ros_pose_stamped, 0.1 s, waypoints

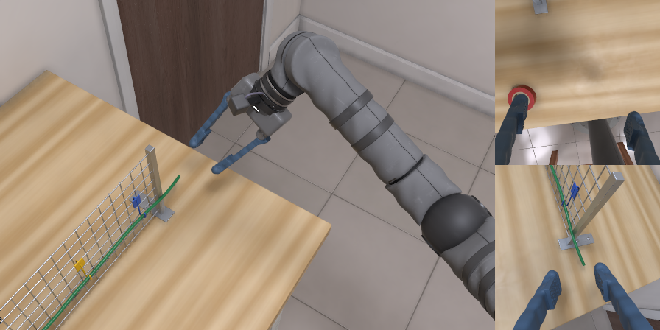R 719 -222 131, 28 57 -78, 90 12 41, 45. L 436 226 165, 0 0 -100, 0 -100 0, 124. Camera 251 113 891, 43 -40 -81, -64 -77 4
right_pose: {position: {x: 0.7186, y: -0.2224, z: 0.1315}, orientation: {x: -0.578, y: -0.744, z: -0.328, w: 0.067}}
right_gripper: {position: 0.0447}
left_pose: {position: {x: 0.4365, y: 0.2262, z: 0.1650}, orientation: {x: 1.000, y: 0.000, z: 0.000, w: 0.001}}
left_gripper: {position: 0.1240}

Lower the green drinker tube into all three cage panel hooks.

right_pose: {position: {x: 0.7140, y: -0.2316, z: 0.1455}, orientation: {x: -0.578, y: -0.744, z: -0.327, w: 0.068}}
left_pose: {position: {x: 0.4365, y: 0.2263, z: 0.1650}, orientation: {x: 1.000, y: 0.000, z: 0.000, w: 0.000}}
